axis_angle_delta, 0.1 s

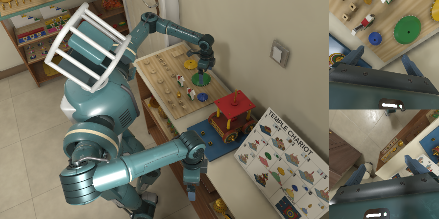R 392 -277 345, 0 0 -100, 0 100 0, 110. L 417 436 146, 0 0 -100, 35 94 0, 107. Base. Camera 432 -731 1238, -14 64 -76, 99 11 -9

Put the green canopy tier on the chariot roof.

right position: 0.0 0.0 0.0
left position: -2.2 4.3 -3.7; rotation: 0.00 0.00 1.00 12.0; gripper: 11.0
base: 0.0 0.0 0.0
